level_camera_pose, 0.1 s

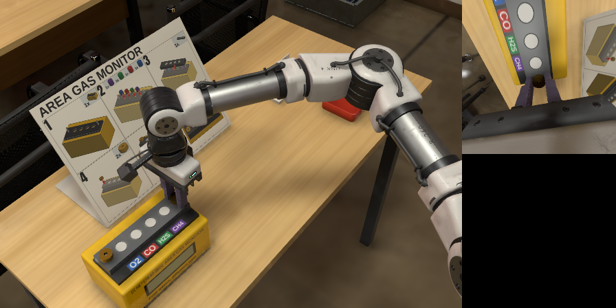R -136 786 625, -2 100 0, -77 -1 64, 23. Base. Camera 925, -3 73 68, 100 4 0
R466696406498600500423499564023 B500500500

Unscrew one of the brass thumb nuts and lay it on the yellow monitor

R466696406498600500401498516012
